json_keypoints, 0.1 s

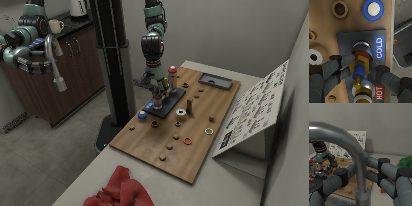R 605 -33 367, 14 97 -17, 99 -15 0, 13, tips 0 -15 144, 12 15 145, -12 14 145. L 434 307 118, 0 7 -100, -60 -80 -6, 20, tips 0 19 144, 12 -16 145, -12 -19 146. Base. Camera 1230 348 717, -77 -5 -64, -4 100 -3
{"right": {"points": [588.1, -149.7, 387.9, 589.2, -30.4, 367.2, 621.4, -35.1, 367.3], "thumb": [0.0, -15.1, 143.6], "index": [11.5, 14.6, 145.4], "middle": [-11.5, 14.5, 145.4]}, "left": {"points": [433.8, 299.2, 237.9, 422.6, 291.3, 117.1, 446.2, 322.9, 119.3], "thumb": [0.0, 19.0, 144.1], "index": [11.5, -16.4, 144.8], "middle": [-11.5, -18.9, 145.5]}, "base": [0.0, 0.0, 0.000]}

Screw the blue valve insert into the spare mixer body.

{"right": {"points": [587.9, -149.0, 388.5, 595.3, -30.7, 367.8, 615.0, -33.6, 367.8], "thumb": [0.0, 16.3, 125.4], "index": [11.5, -14.4, 129.9], "middle": [-11.5, -15.4, 129.4]}, "left": {"points": [429.8, 302.5, 239.1, 422.7, 304.1, 118.6, 445.3, 314.1, 120.0], "thumb": [0.0, -16.7, 123.2], "index": [11.5, 8.2, 133.8], "middle": [-11.5, 10.0, 131.7]}, "base": [0.1, 0.0, 0.000]}
